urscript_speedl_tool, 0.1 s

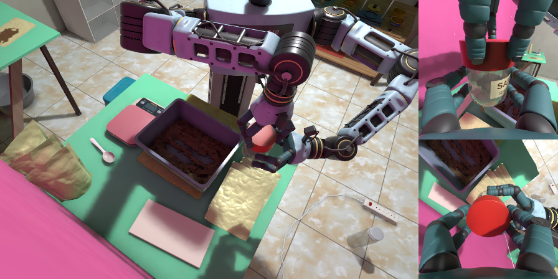R 151 480 331, 0 100 0, 97 0 26, 58, tips 19 -37 130, 19 37 131, -19 36 131, -19 -36 131. L 152 541 333, -100 0 -2, -2 0 100, 56, tips 18 36 131, 19 -37 131, -19 -38 131, -19 37 131. Base. Camera 828, 4 84 55, 100 -5 0

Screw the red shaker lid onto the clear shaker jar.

speedl(in_tool([0.000, 0.000, 0.000, 0.02, 0.00, 2.01]), a=5) # right
rq_move(158) # right
set_thumb([0.000, 0.000, 0.000]) # right
set_index([0.000, 0.000, 0.000]) # right
set_middle([0.000, 0.000, 0.000]) # right
set_ring([0.000, 0.000, 0.000]) # right
speedl(in_tool([0.000, 0.000, 0.000, 0.00, 0.00, 0.00]), a=5) # left
rq_move(160) # left
set_thumb([0.000, 0.000, 0.000]) # left
set_index([0.000, 0.000, 0.000]) # left
set_middle([0.000, 0.000, 0.000]) # left
set_ring([0.000, 0.000, 0.000]) # left
set_base([0.000, 0.000, 0.00])
